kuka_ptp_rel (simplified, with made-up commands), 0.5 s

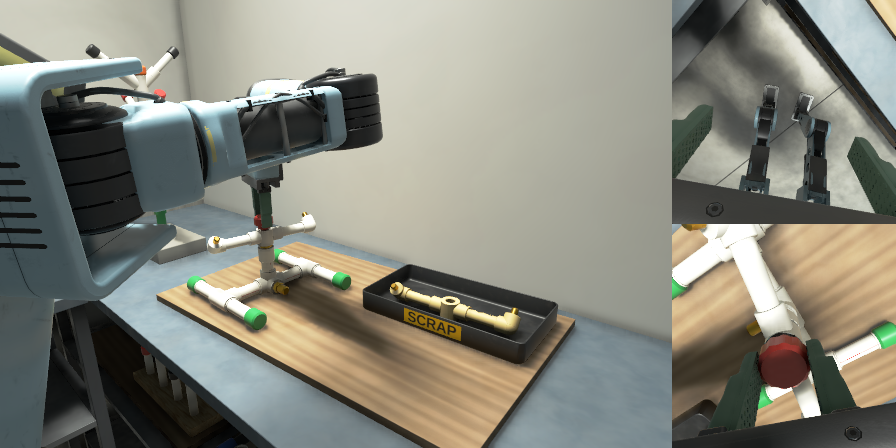R joints 119 40 -97 89 -85 87 103, 553 -231 975, 0 0 -100, 81 58 0, 36. L joints 119 32 -79 126 103 -99 95, 352 99 1053, 0 0 -100, 0 -100 0, 110. Torso joints 436. Base. Camera -303 -540 1235, 94 17 -30, 17 -98 -4

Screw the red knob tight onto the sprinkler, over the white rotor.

R: PTP_REL {A1 0.84, A2 -0.36, A3 -1.49, A4 -0.38, A5 0.88, A6 -0.66, A7 55.53}
R: GRIP(48.3)
L: PTP_REL {A1 -0.10, A2 0.05, A3 -0.05, A4 0.02, A5 -0.07, A6 0.05, A7 -0.04}
